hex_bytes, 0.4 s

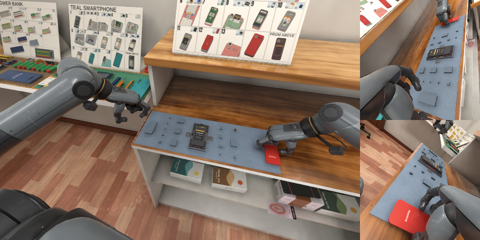R 338 500 336, 0 100 0, -93 0 38, 25, tips 17 18 108, 27 75 109, 6 44 68, -13 40 59. L -165 397 402, -1 100 0, -86 -1 -52, 25, tips 17 -18 108, 27 -75 109, 6 -44 75, -13 -40 67. Base. Camera 505, 0 71 70, 100 0 0

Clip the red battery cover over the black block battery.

81D8F96FA800800800E4F8008008008008008008008017E17FF80D7EE800800800800800800BE6800800800800800800800800800800800800800800800
